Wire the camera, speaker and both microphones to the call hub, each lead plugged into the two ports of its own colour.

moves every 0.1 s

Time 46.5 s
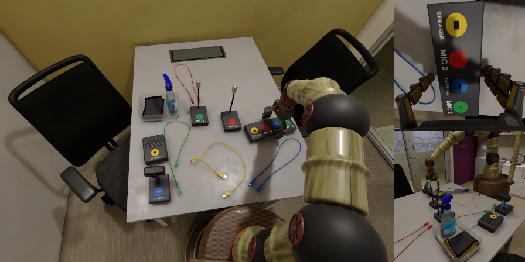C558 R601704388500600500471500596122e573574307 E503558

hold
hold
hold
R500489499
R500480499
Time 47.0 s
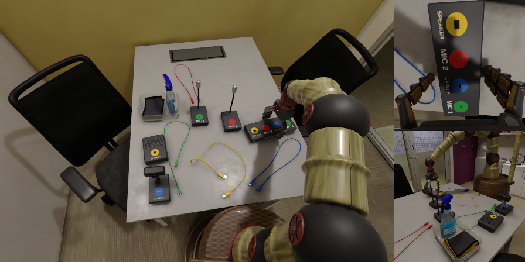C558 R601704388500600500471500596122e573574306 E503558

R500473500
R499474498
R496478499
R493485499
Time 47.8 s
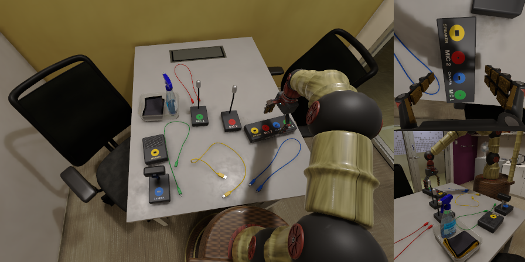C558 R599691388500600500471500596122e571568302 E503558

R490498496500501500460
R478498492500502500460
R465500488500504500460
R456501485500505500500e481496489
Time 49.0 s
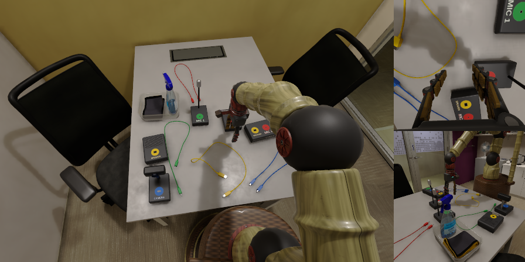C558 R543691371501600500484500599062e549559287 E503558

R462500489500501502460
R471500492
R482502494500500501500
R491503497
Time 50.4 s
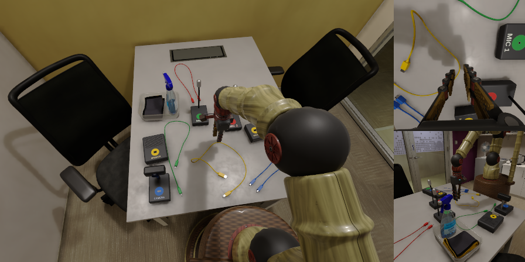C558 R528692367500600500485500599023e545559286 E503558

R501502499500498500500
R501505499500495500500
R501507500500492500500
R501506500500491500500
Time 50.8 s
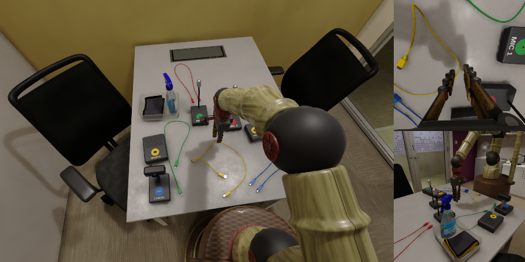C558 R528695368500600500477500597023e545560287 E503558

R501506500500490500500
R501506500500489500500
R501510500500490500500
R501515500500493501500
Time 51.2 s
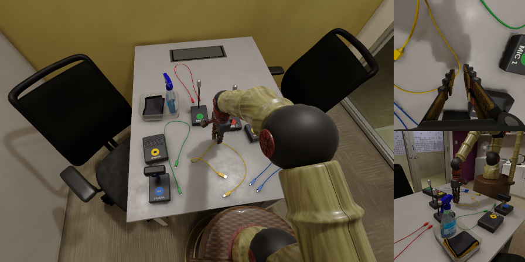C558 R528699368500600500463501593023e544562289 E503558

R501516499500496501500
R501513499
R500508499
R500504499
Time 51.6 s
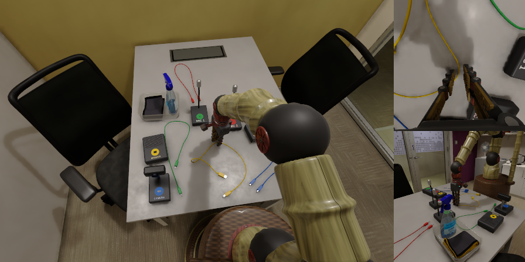C558 R528705368500600500461500592022e544565292 E503558

hold
R501502498
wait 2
R501502498500500500490
R501503498500500500490
R501503498500500500490
hold
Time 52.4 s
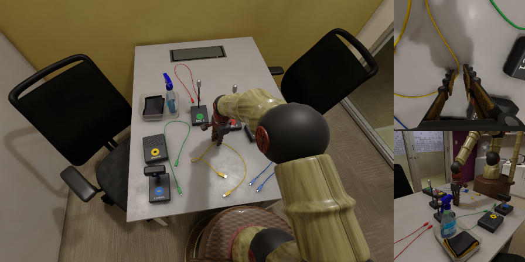C558 R528705369500600500461500592021e544565293 E503558

R501503499500500500490
R501502498500500500492
R501502498500500500494
R501502498500500500494
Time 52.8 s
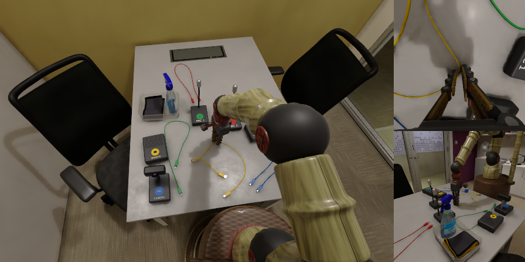C558 R528705369499600500460500592012e544565293 E503558

R501502498500500499494
R501502498500500500495
hold
hold
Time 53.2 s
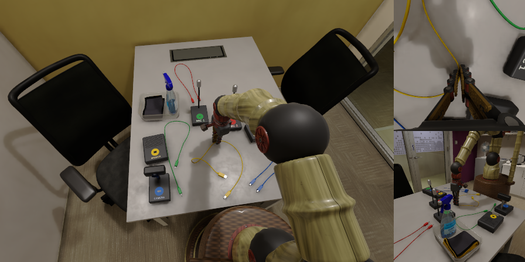C558 R528705369499600500460499592004e544565293 E503558

hold
hold
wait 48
R502493498
R505484498
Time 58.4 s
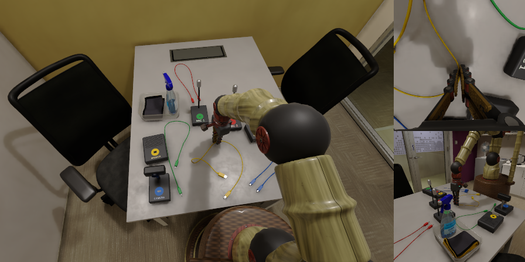C558 R529704368500600500460500592004e544564292 E503558

R515478497500501500500
R527479493500503500500
R534481491500508500500
R537484491500512499500
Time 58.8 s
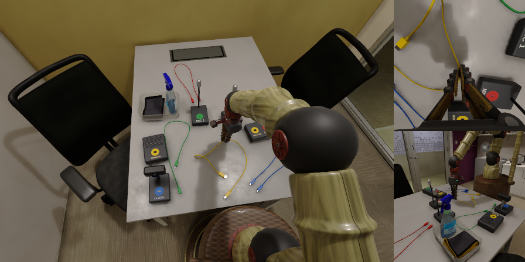C558 R540696366499600500468499595004e548559286 E503558

R534487491499514499500
R529489491499515500500
R526491492500516500500
R525492492500516499500
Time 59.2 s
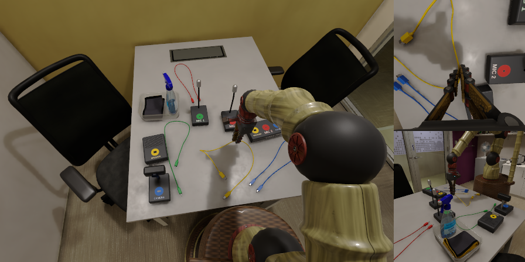C558 R552692363499600500490500599004e552556282 E503558

R525494490500515499500
R525494490500515499500
R525495489500516499500
R525496490500516500500
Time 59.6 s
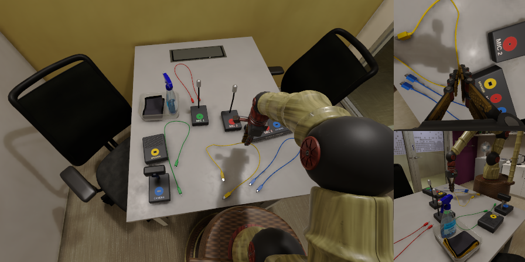C558 R563690359500600501513500599004e555555278 E503558

R524497489500515500500
R524498488499515499500
R524498488499515499500
R524498488500516500500
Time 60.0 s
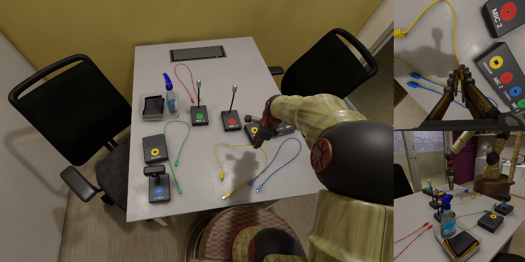C558 R572690355500600500533500595004e558554276 E503558

R524499488500516500500
R524499488500516499500
R523499488500515499500
R523500488500515499500
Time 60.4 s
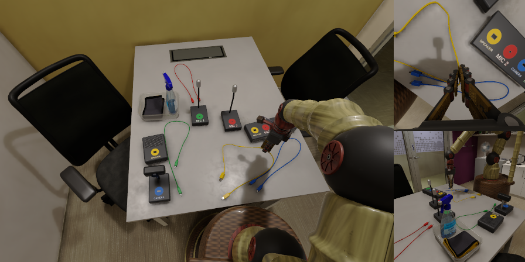C558 R583690350499600500556500583004e560553273 E503558

R523500487500515499500
R524500487500516500500
R524500487500516500500
R523500488500515499500
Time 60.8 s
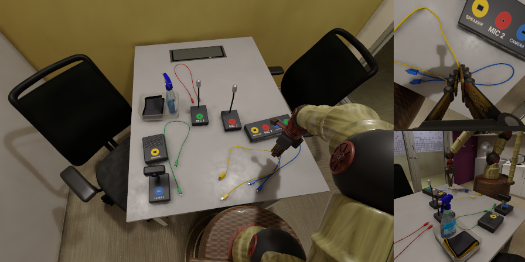C558 R593690345499600500574500567004e563553272 E503558

R523501488500515499500
R523501488500516499500
R524501487499516500500
R525501486499515500500
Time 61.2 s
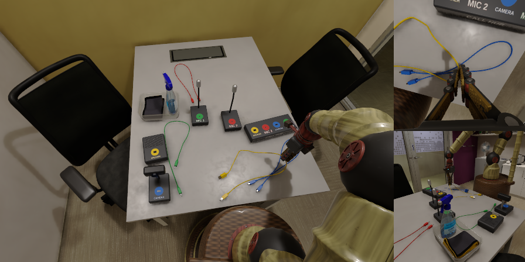C558 R604691340499600500588501548004e566553272 E503558

R529503484500515499500
R532505483500514499500
R531508483500510499500
R527511486500505499500
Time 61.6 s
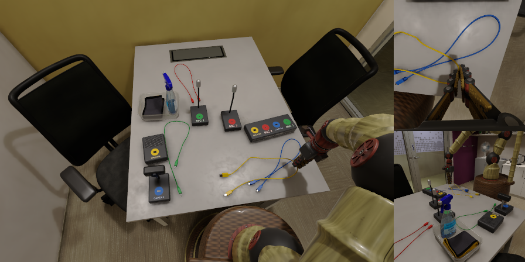C558 R615694334499600500594500533004e570554272 E503558

R517515490500502499500
R507516495
R501512499
R499507500
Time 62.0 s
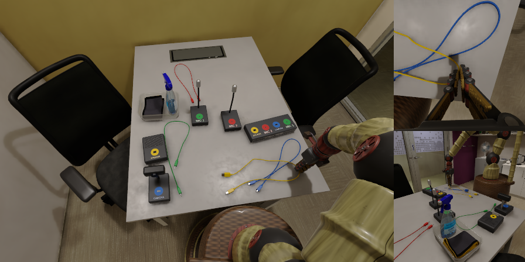C558 R620701332500600500595500531004e574557274 E503558

hold
hold
hold
Re494514493
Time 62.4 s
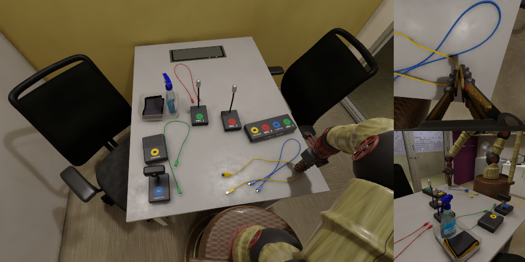C558 R620702332500600500595500531004e574557275 E503558

Re494514493
R499498499500500500500
R499498499500500500516
hold
hold
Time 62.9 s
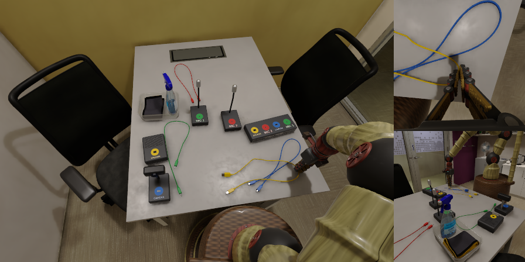C558 R620702332500600500595500531004e573560273 E503558

R500499499
hold
hold
hold
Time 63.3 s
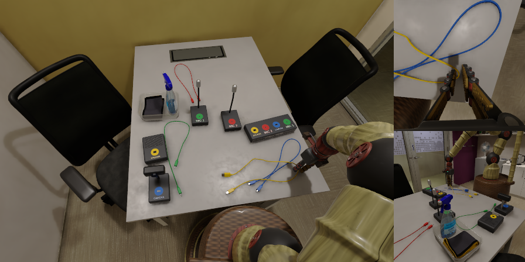C558 R620702332500600500595500531020e573560273 E503558

hold
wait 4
R498498499
hold
hold
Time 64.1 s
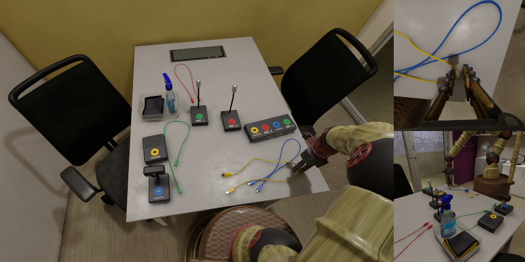C558 R620702332500600500595500531020e573560273 E503558

Re500505500
hold
R500497499500500500540
R499492499500500500540
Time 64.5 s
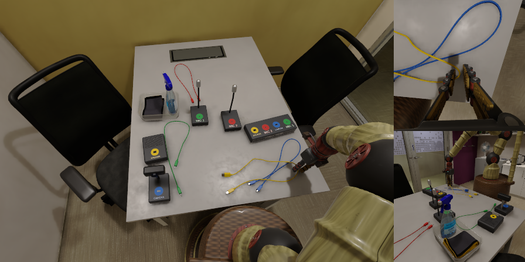C558 R620701332500600500595500531020e573560273 E503558

R499484500500500500540
R496476505500499500540
R492472511500497500540
R484478524500488500540
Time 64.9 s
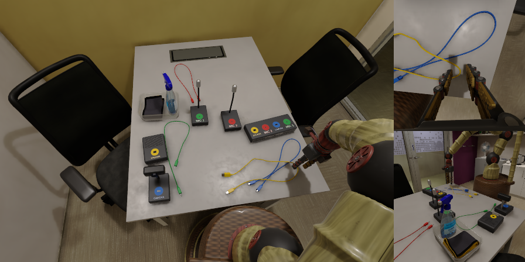C558 R618693334500600500594500533040e570556271 E503558

R478486536500478500540
R476492542499473500540
R479494541500472501540
R481495539500471501540
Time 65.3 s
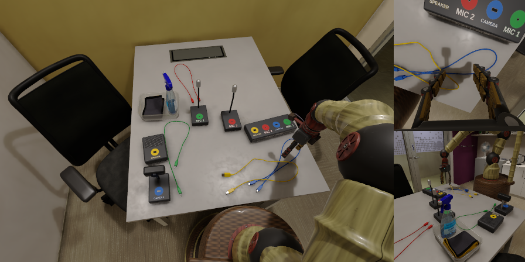C558 R609689351500600499576500564076e569556278 E503558

R484494538501471501540
R486495536501471501537
R488496534501471501500
R491496532501471500500
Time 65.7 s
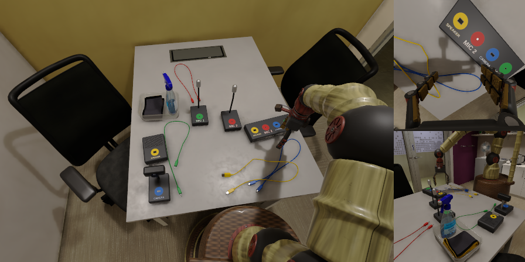C558 R602687367500600499542501591111e569559287 E503558

R493496530501472500500
R494497527501472500500
R495499524500472501500
R496499521500475501500
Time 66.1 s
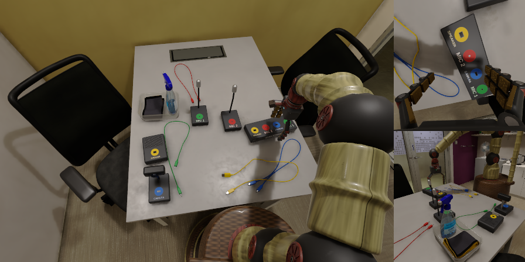C558 R599687379500600499500501600122e570561295 E503558

R497501518501478500500
R498501516501483500500
R498503513501487500500
R499504510501493500500
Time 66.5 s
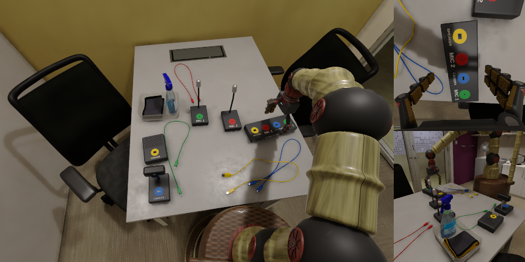C558 R598688386500600499473501596122e570564301 E503558

R499505505
R500502502
R500500499500500500500
hold
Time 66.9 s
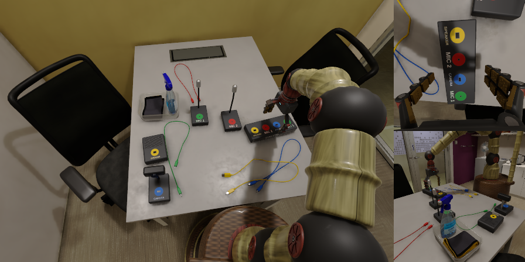C558 R598690387500600500471500596122e571565302 E503558

hold
R500504499
R500511499
R500519499
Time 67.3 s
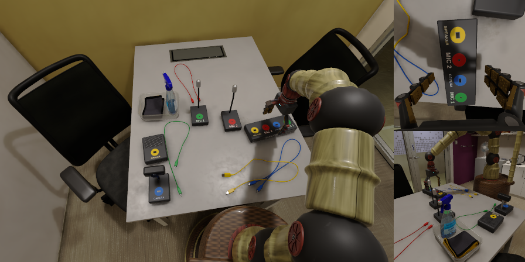C558 R598692388500600500471500596122e571566304 E503558

R500522500
R499519499
R499513499
R500507499
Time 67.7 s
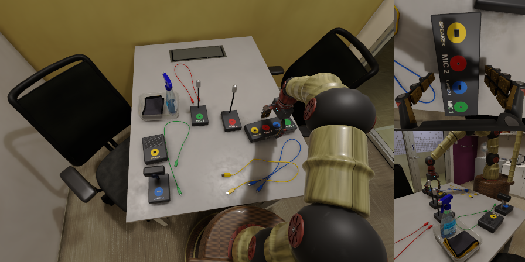C558 R598701387500600499471501596122e572570306 E503558

R500504499
Re498510497
Re498509496
hold
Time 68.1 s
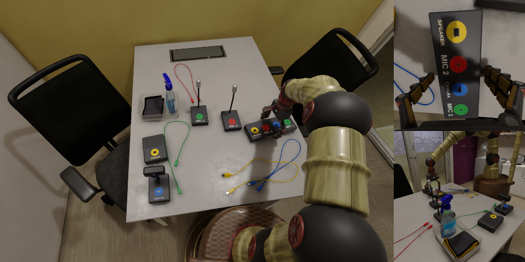C558 R598702388500600500471500596122e572572306 E503558

hold
R500499499501500500465
hold
hold
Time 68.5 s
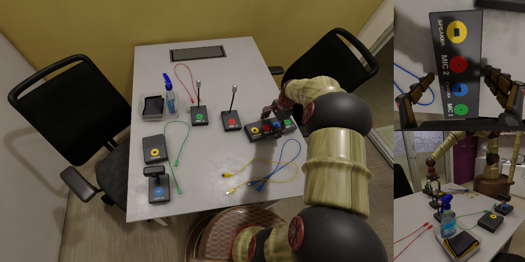C558 R598702387500600500471500596121e572572306 E503558

hold
hold
hold
hold
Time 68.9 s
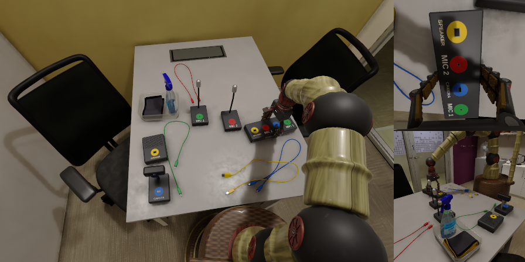C558 R598702387500600500471500596096e572572306 E503558

hold
hold
hold
hold
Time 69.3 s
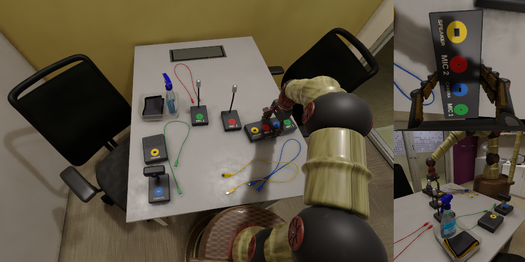C558 R598702387500600500471500596096e572572306 E503558

hold
R501491496
R503483492
R502472485
R499462479
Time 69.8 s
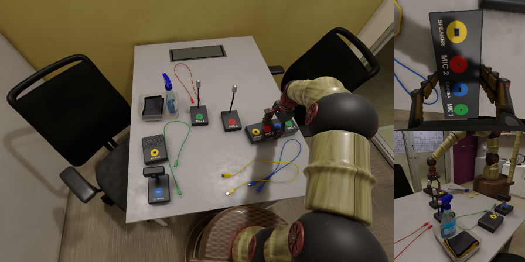C559 R599700382500600500471500596096e571569300 E503558

R489458471501501499500e488478470
R479467466500502500500e485481468
R469478468499502500500e484487476
R464486474499502500500e484490481
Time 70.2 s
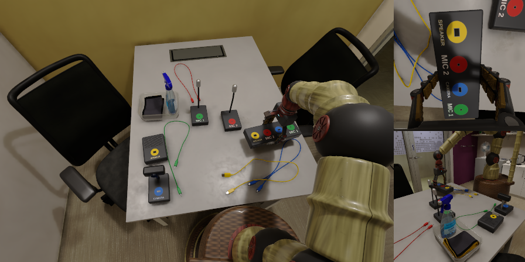C558 R591689370500600500474500596096e565560288 E503558

R459490482e484493485
R456492486500501500500
R454492489
R453492491501501501500
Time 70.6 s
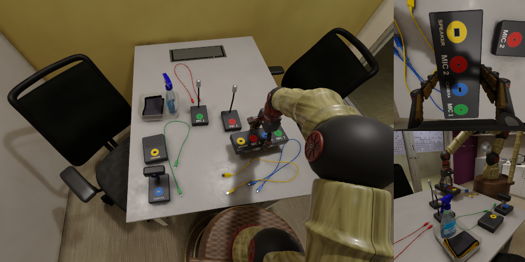C558 R573689363501600500476501597096e558557280 E503558

R453491493
R454491492
R454492491500500501500
R455493491500501501500
